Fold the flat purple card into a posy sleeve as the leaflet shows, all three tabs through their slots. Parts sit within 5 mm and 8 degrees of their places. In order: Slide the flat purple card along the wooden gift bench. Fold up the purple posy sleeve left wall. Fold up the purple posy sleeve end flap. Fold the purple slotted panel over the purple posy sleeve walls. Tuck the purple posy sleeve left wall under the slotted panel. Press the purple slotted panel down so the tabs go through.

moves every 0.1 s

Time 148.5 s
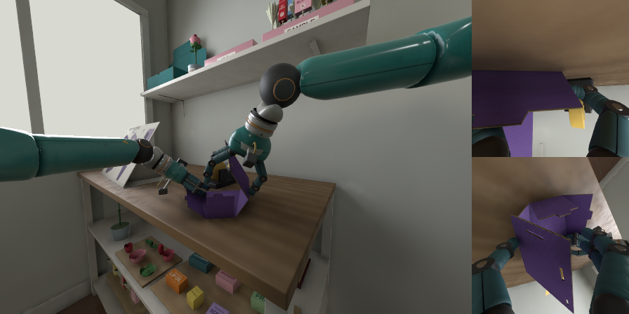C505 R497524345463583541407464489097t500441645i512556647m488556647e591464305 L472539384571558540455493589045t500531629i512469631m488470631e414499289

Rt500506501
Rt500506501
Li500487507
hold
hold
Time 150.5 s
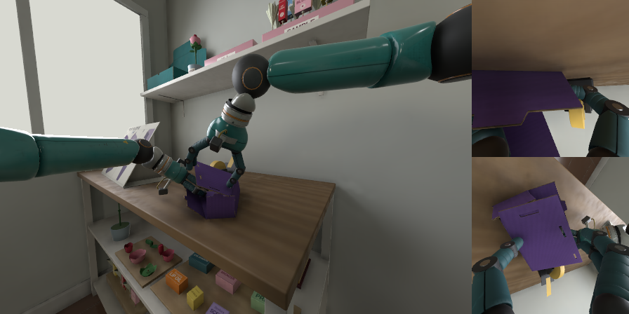C505 R485518348462583541410456506092t500447646i512556647m488556647e580464309 L472539384571558541455493589045t500531629i512469630m488470631e414499289

R501505502t500495499
Rt500494499
hold
Rt500494500
hold
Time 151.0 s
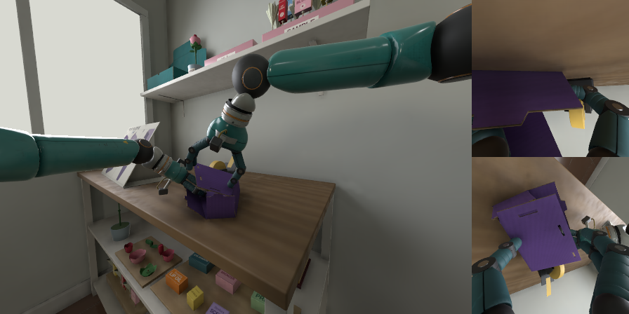C505 R485518348462583541410456506094t500444646i512556647m488556647e580464309 L472539384571558541455493589045t500531629i512470630m488470631e414499289

hold
Rt500495499
Rt500495499
Li500487507
hold
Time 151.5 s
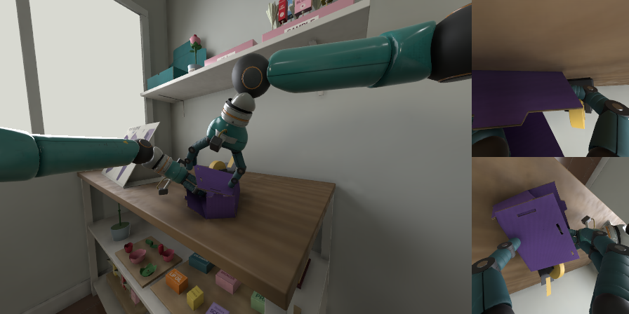C505 R485518348462583541410456506096t500443645i512556647m488556647e580464309 L472539384571558541455493589045t500531629i512470630m488470631e414499289

hold
hold
R501508502 L501509499
R502509502t500496500 L501499500
R502509501 L498492499502501500500
L492487495503501499500i500491502
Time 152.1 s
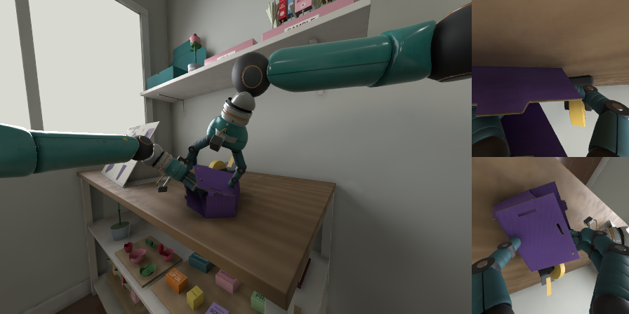C505 R485518348463584540410457507095t500443645i512556647m488556647e580464308 L472537384570559540455493589049t500531629i512460637m488470631e412498288

R501509501 L480481485503501498500i500505497
L474478474502501497500i500511494
R502509501 L478483463497499500500i500511495
L487491455491496504500
R503509501 L495497451488494506500
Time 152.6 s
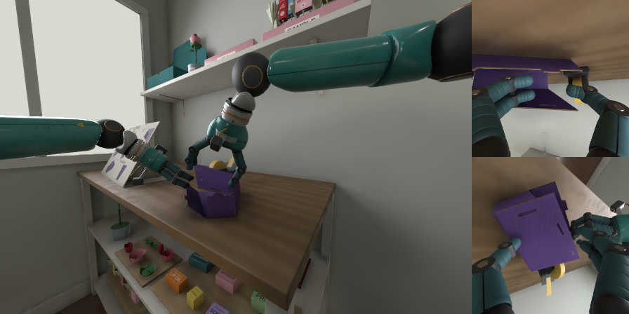C505 R485518348463584541410457507095t500443645i512556647m488556647e580464308 L462528368569560540453495588045t500531629i512469631m488470631e391495277

R504509501 L501500450487493507500i500501499
Rt500494500 L507504450486491506500
R503509501 L511508451486489504500
L514515454488488503500e489497489
Rt500492499e504500499 L515520458491488503500
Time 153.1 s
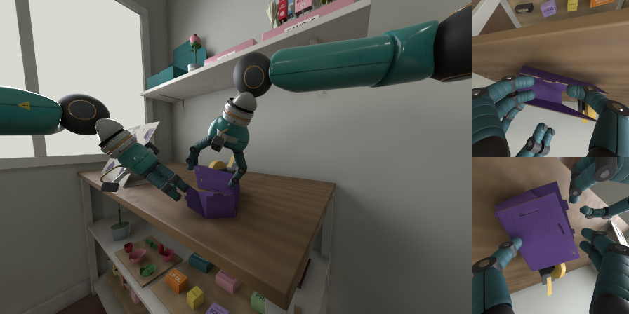C505 R486518348463584541410457507093t500445646i512556647m488556647e580464308 L465530341556574537437509578044t500531629i512470631m488470631e380487268

L513521468495491503500
Rt500491499 L509517481499494502500
L505513491
Rt500491499 L502505498500500501500
hold
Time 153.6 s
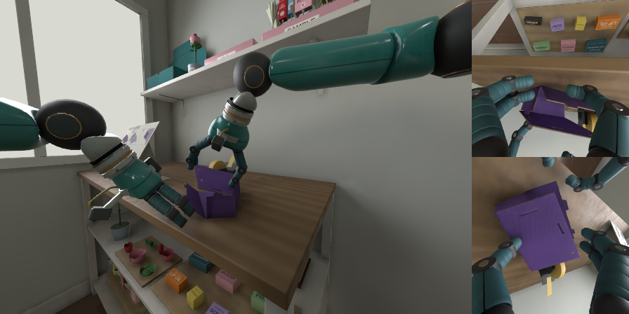C505 R486518348463584541410457506094t500444646i512556647m488556647e580462308 L469538331550578539430509571044t500531629i512470631m488470631e379490266

hold
Rt500490499
hold
L501501501
L507505505
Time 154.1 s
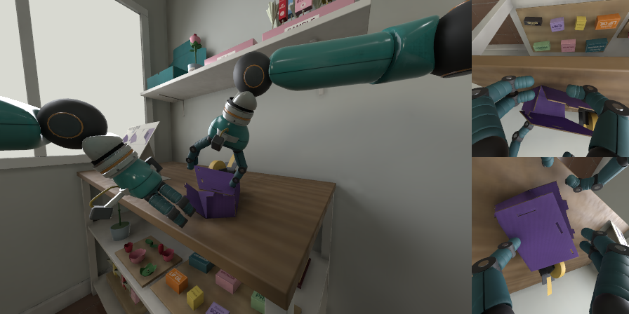C505 R486518348463584541410457506096t500443646i512556647m488556647e580462308 L470538331550578539430509571044t500531629i512470631m488470631e379490266

Rt500491498 L513508508500499500500
L517506509
R502509501 L517502508
R502509501t500493499 L517499507
L516497507501499501500
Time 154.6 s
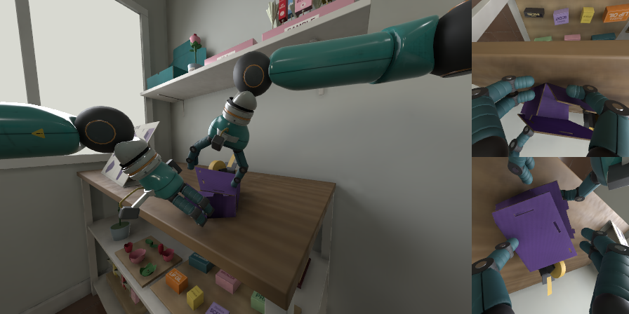C505 R486518348463584541410457506099t500440645i512556647m488556647e580462308 L479539335549578539430509570044t500531629i512470631m488470631e386494272

Rt500496500 L512496506503498502500
R502509501 L509495506505498503500
R503509501t500497500 L508496506506498504500
Rt500497500 L509496506506498504500
Rt500498500 L508497506505498503500
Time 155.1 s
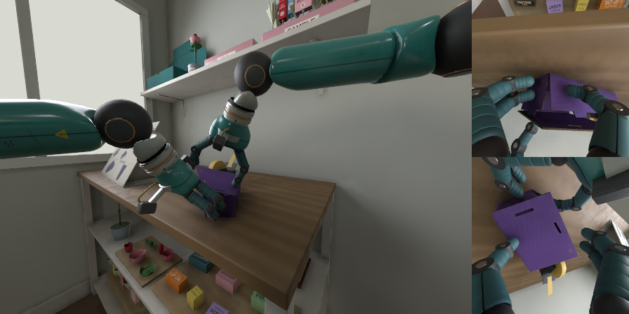C505 R486518348464584541410458507098t500440645i512556647m488556647e581462308 L484536338542576548427498568044t500531629i512470631m488470631e391496277

R502509501 L507498505504498502500
Rt500499501
hold
Rt500499501 L501501502t500499501m500501500
Rt500499501
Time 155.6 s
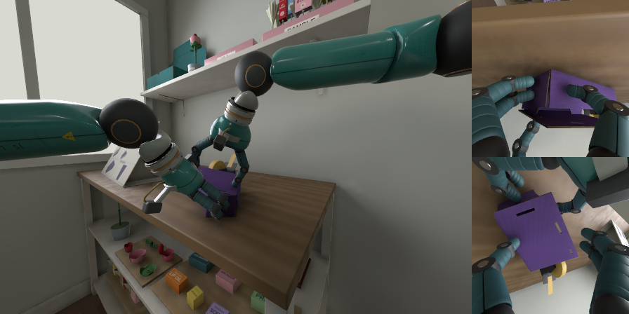C505 R487518348464584541410458507097t500442646i512556647m488556647e581462308 L485536339541576551426495567045t500532630i512470631m488469631e393496278

Rt500499500
Rt500499500 Lt500499500m500502500
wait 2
Lt500499499
R500508501 L500501503
L499501504
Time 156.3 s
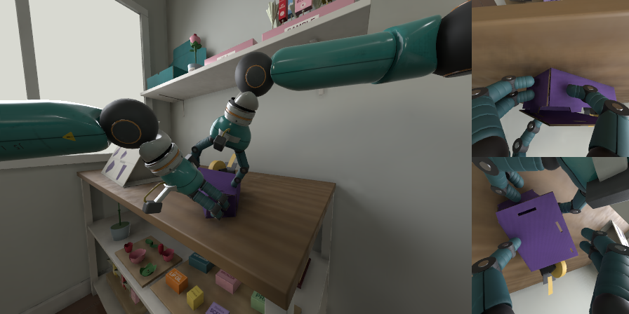C505 R487518348463584541410457507095t500443646i512556647m488556647e581462308 L485536339541576551426495567045t500531630i512470631m488469631e393496278

L499501505
Rt500497500 L499501505500500501500t500499500m500503499e501495503
L499501504
L499501503
L499501504
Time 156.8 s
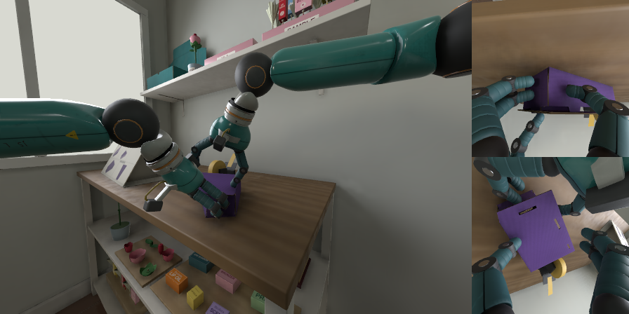C505 R486518348463584541410457506094t500444646i512556647m488556647e581462308 L484536340540576551426494567044t500530629i512470631m488469631e393495279

R501508500t500496499
R501509500t500495499 L501501502
R501510499 L502501502m500504499
R501511499 L503501502t500500501m500505499
L503501502t500500501
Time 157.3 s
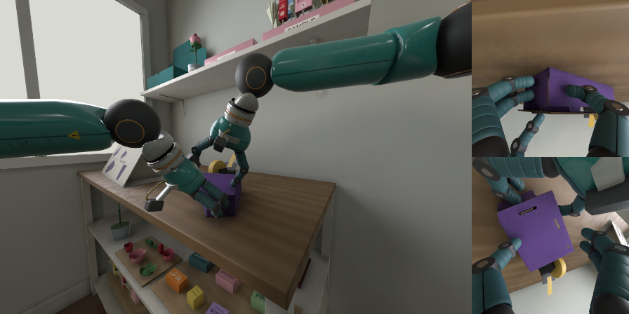C505 R486518348463583541410457506094t500444645i512556647m488556647e581463308 L485536340540576551426494567044t500531629i512470631m488469630e394495279

Rt500494500 L504501503m500504500
L504501503m500504500
R501511499 L504501503
Rt500493500
R501512499 L501501503
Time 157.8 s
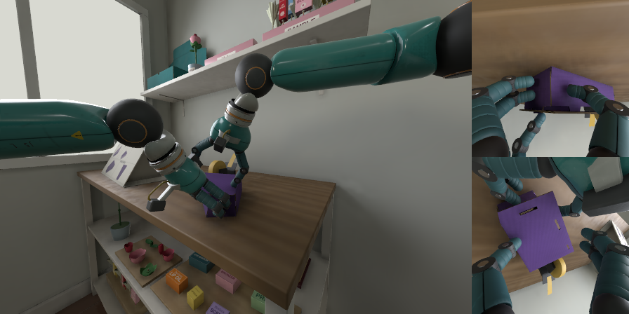C505 R487518348463583541410458506094t500444645i512556647m488556647e581463308 L486536340540576551426494567045t500532630i512470631m488471630e395495279

L500501503t500499500i500502500m500502500
L499501503t500497499i500503499
Rt500492499
hold
Rt500491499 L500501502t500499500
hold
Lt500500501i500499501m500502500
Rt500491499 Lt500501501
L499501500
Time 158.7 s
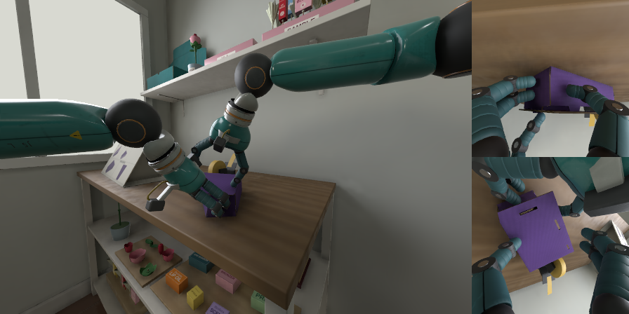C505 R486518348463583541410458506094t500444645i512556647m488556647e581462308 L485536340540576551426494567043t500531630i512472630m488470630e394495279

Rt500490499 Li500499500m500501500
R502512499 L499502500t500499499
L498502500t500499499i500499500m500499500
R502513499 L498501500i500499500
Rt500490499
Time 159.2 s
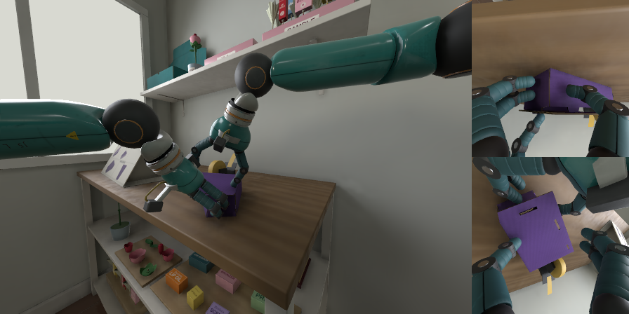C505 R486518348463583541410457506095t500444645i512556647m488556647e581463308 L485536340540576551426494567043t500531629i512471630m488470630e394495279

Rt500489499
R500501501500500500500
hold
hold
Rt500499500
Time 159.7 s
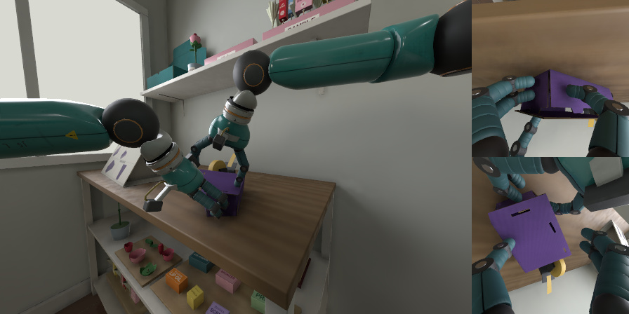C505 R486518348464584542409459506105t500434645i512556647m488556647e580462308 L484536340540576551426494567044t500531629i512470630m488470630e393495278

Rt500502500
Rt500504501
R500505500t500505501 L500501500
R499507500t500506501 L500501499
R499509500t500505501 L499500498
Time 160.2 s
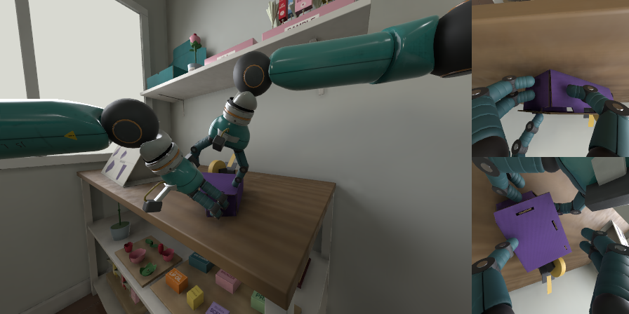C505 R486518348464584542409458506098t500441645i512556647m488556647e580462308 L484536340540576551426494567044t500531629i512470630m488470630e393495278

R499510499t500504500 L499500498
R499510499t500503500
R499510499
R499510499 L500501501
L501501501
hold
Rt500501501 L501501501
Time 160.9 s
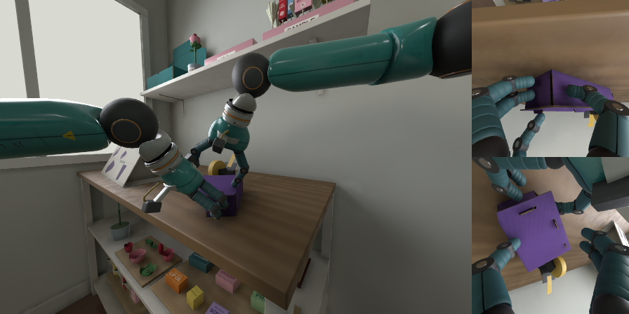C505 R486519348465584542409460505096t500443645i512556647m488556647e580462308 L484536339540576551426494567044t500531629i512470630m488470630e393495278

L502501501
hold
L503501501t500500501
Rt500501502
L503500501
L504500501t500499501
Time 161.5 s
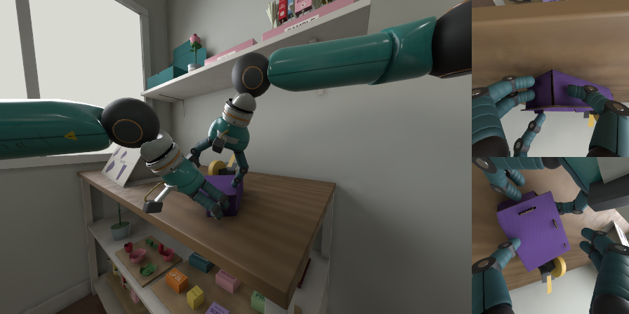C505 R486519348466584542409460505096t500443646i512556647m488556647e580462309 L485536339540576551425494566045t500532629i512470630m488470630e394496279

Rt500502501
R499511500 L504501502
R499512499 Lt500498501
R499513499 L503501502
R499514499 L502501501
R499515499 Lt500497501
R499516499t500501500 L502501502
hold
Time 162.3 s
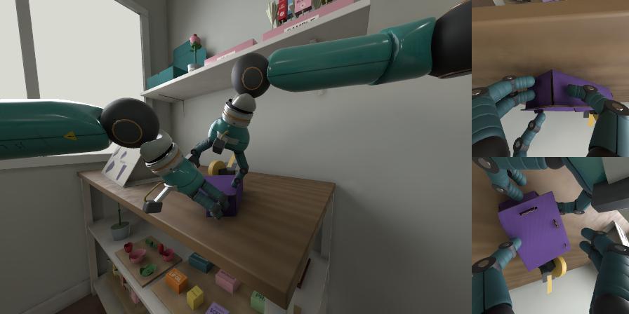C505 R487519348466584543408461505094t500444646i512556647m488556647e580462309 L484536339540576552425494566044t500531630i512470630m488470630e393496279

hold
hold
R499505500t500499501 L498497493t500500501i500497501m500498501
R501494500 L493493484t500502503i500496503m500496503
R508480499t500498501 L488489480t500504502
R516466497500501504500t500499500 L486486479
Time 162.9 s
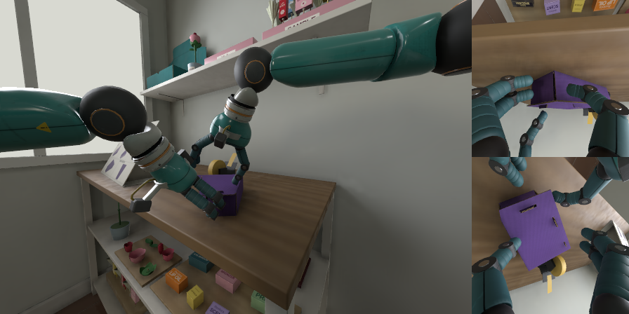C505 R488515348464584541409459505095t500443646i512556647m488556647e582461307 L482533333540576551426494567049t500533632i512467633m488467633e389494275

R525461496499502503500e525479488 L486484479
R529462498499503502500e527478485 L487484480e484484489
R528467499499503501500 L489486484t500501500
R523475499499502501500 L492489488
R513488500499501501500 L495495493
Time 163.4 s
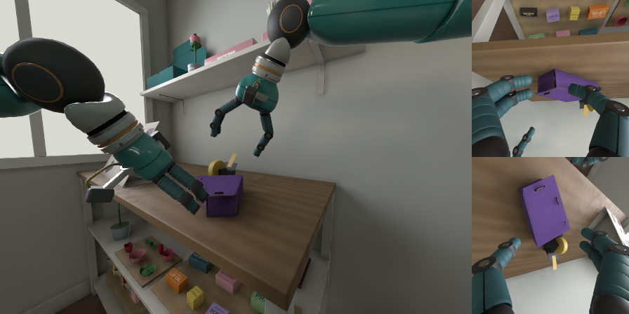C505 R501497347463583542411456510096t500443646i512556647m488556647e595452301 L476525324540576551426494567052t500535632i512466633m488466633e382488270

hold
R500501501
hold
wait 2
R500500499
R500500498 L501501499
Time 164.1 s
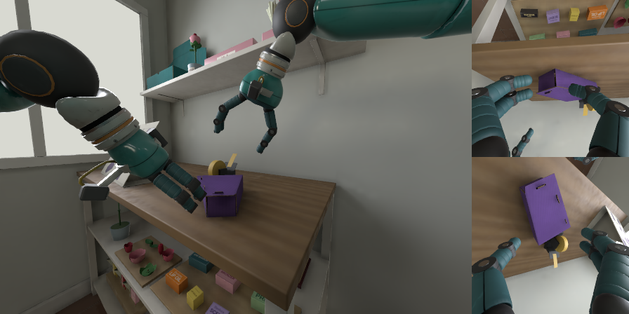C505 R502496347463583542411455511096t500443646i512556647m488556647e596451300 L475525323540576551426494567052t500535632i512466633m488466633e381487269

hold
hold
R501500500
hold
hold
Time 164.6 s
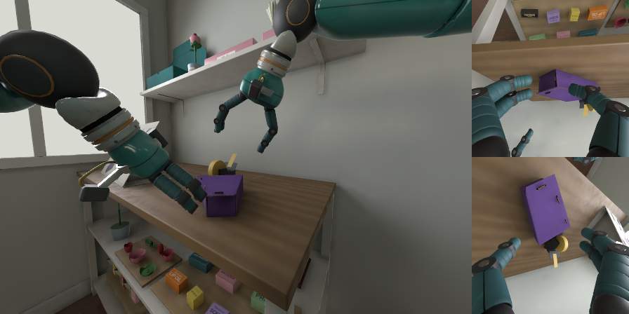C505 R503495346463583542411455511096t500443646i512556647m488556647e596451300 L475525323540576551426494567052t500535632i512466633m488466633e381488270

hold
hold
hold
hold
hold
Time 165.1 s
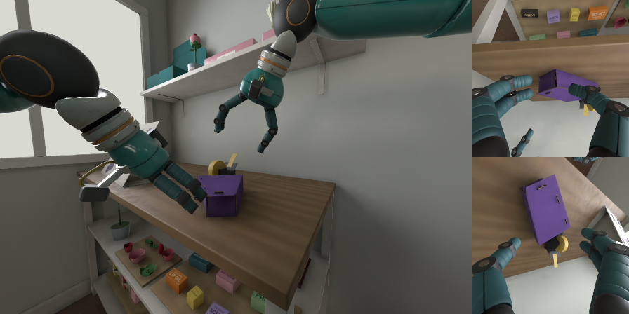C505 R503496346463583542411455511096t500443646i512556647m488556647e596451300 L475525323540576551426494567052t500535632i512466633m488466633e381488270

hold
hold
hold
hold
hold
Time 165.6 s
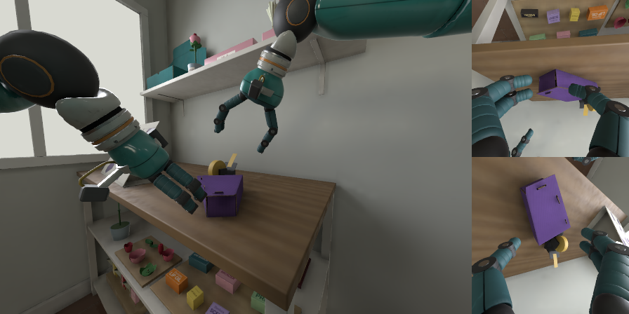C505 R503496346463583542411455511096t500443646i512556647m488556647e596451300 L475525323540576551426494567052t500535632i512466633m488466633e381488270

done
